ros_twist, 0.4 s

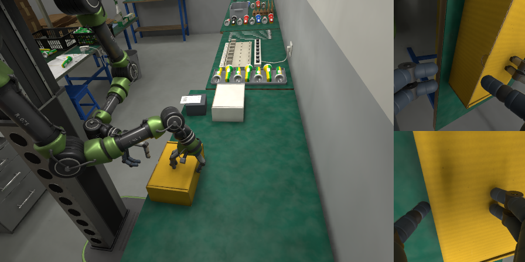R 441 -15 94, -23 1 -97, -97 3 23, 78, tips 0 -48 146, 12 48 146, -12 47 147. L 255 0 97, 58 -15 -80, 82 8 57, 50, tips 0 34 131, 12 -33 133, -12 -33 132. Base. Camera 669 -631 796, -20 75 -63, 98 17 -11

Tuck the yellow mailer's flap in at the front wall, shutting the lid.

right_twist: {linear: {x: 0.008, y: 0.000, z: 0.027}, angular: {x: 0.00, y: 0.00, z: 0.00}}
right_gripper: {position: 0.079}
right_thumb: {thumb_x: 0.000, thumb_y: 0.000, thumb_z: 0.000}
right_index: {index_x: 0.000, index_y: 0.000, index_z: 0.000}
right_middle: {middle_x: 0.000, middle_y: 0.000, middle_z: 0.000}
left_twist: {linear: {x: 0.001, y: 0.000, z: 0.000}, angular: {x: 0.00, y: 0.00, z: 0.00}}
left_gripper: {position: 0.051}
left_thumb: {thumb_x: 0.000, thumb_y: 0.000, thumb_z: 0.000}
left_index: {index_x: 0.000, index_y: 0.000, index_z: 0.000}
left_middle: {middle_x: 0.000, middle_y: 0.000, middle_z: 0.000}
cmd_vel: {linear: {x: 0.000, y: 0.000}, angular: {z: 0.000}}
